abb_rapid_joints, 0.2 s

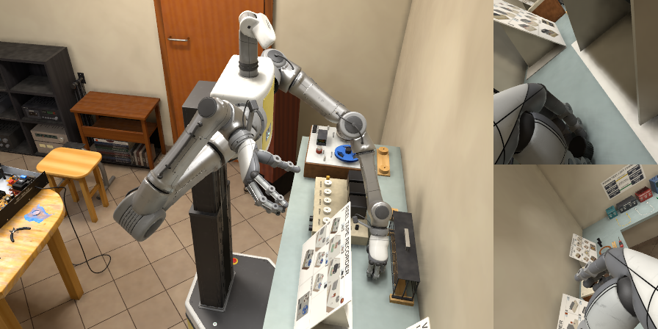R joints -46 67 110 143 -105 105 -49, 258 -533 669, 91 -9 -39, -16 -97 -16, 104, tips 9 -10 133, 25 112 135, 7 113 135, -11 113 131. L joints 70 0 -126 46 -3 13 88, 559 -195 17, 5 0 -100, -7 100 0, 20, tips 15 -30 134, 26 -67 136, 6 -66 136, -11 -44 68. Torso joints 906. Base. Camera 321 -1283 1305, -17 78 -61, 98 21 -1
T_ROB_R: MoveAbsJ [-45.5,66.9,109.6,143.4,-105.2,105.0,-48.9], vmax, fine, tool0;
T_ROB_R: g_MoveTo 103.7;
T_ROB_R: Set_thumb [8.8,-10.0,133.1];
T_ROB_R: Set_index [24.9,112.2,134.9];
T_ROB_R: Set_middle [6.5,112.7,135.3];
T_ROB_R: Set_ring [-11.4,113.1,131.3];
T_ROB_L: MoveAbsJ [69.9,-0.3,-126.5,46.3,-2.7,13.3,87.7], vmax, fine, tool0;
T_ROB_L: g_MoveTo 19.8;
T_ROB_L: Set_thumb [15.2,-30.5,134.2];
T_ROB_L: Set_index [26.1,-66.5,135.7];
T_ROB_L: Set_middle [6.2,-66.4,135.6];
T_ROB_L: Set_ring [-11.1,-43.6,67.8];
Set_torso [906.1];
Set_base [0.0,0.0,0.0];

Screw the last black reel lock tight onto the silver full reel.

T_ROB_R: Set_thumb [8.8,-9.9,133.1];
T_ROB_L: MoveAbsJ [72.0,1.3,-126.2,50.0,-3.1,12.0,88.9], vmax, fine, tool0;
T_ROB_L: g_MoveTo 4.7;
T_ROB_L: Set_thumb [16.2,-46.5,129.2];
T_ROB_L: Set_index [24.1,-58.5,132.7];
T_ROB_L: Set_middle [6.2,-57.3,131.6];
T_ROB_L: Set_ring [-11.1,-43.6,65.5];
Set_base [0.0,-0.1,0.0];
